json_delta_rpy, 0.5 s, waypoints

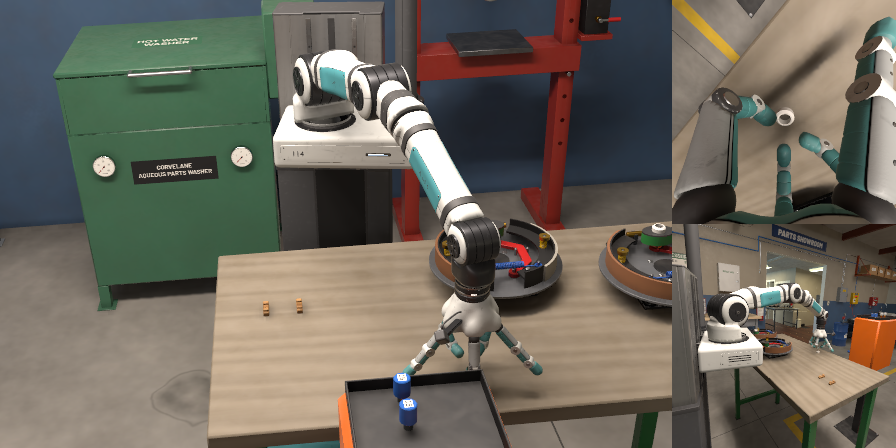R 715 330 35, 0 0 -100, -100 -9 0, 38, tips 0 -27 132, 110 -36 132, 16 21 132, -16 22 132, -112 -37 130. Base. Camera 1966 267 1006, -87 -11 -48, -11 99 -4

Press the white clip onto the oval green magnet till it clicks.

{"arm": {"position": {"x": -1.5, "y": 0.4, "z": -8.0}, "thumb": {"thumb_x": 0.0, "thumb_y": -0.4, "thumb_z": 0.2}, "index": {"index_x": 2.9, "index_y": -1.1, "index_z": -2.9}, "middle": {"middle_x": 0.1, "middle_y": 0.3, "middle_z": 0.2}, "ring": {"ring_x": -0.1, "ring_y": 0.1, "ring_z": 0.2}, "little": {"little_x": -0.8, "little_y": -0.3, "little_z": -0.8}}}
